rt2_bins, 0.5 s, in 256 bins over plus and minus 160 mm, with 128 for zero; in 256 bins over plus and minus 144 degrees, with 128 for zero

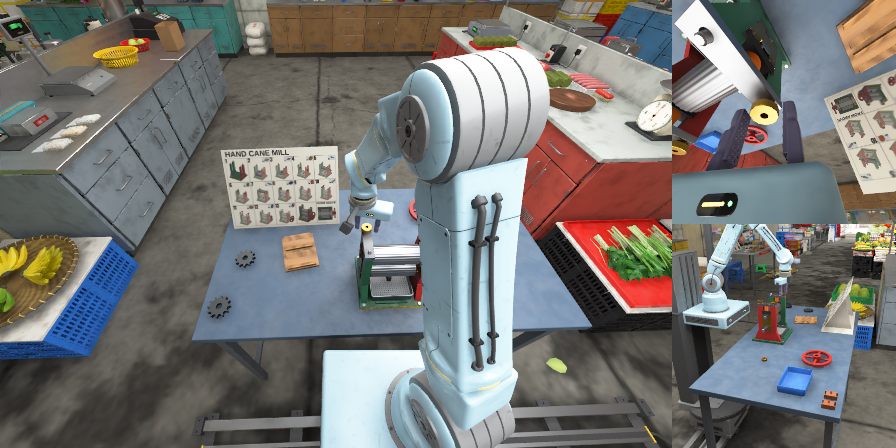R 470 118 250, 0 0 -100, 25 97 0, 40. Base. Head 0 49. Camera 18 184 779, 65 0 -76, 0 -100 0

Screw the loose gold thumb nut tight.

0 113 123 128 128 128 182 113 128 128 128 128 128
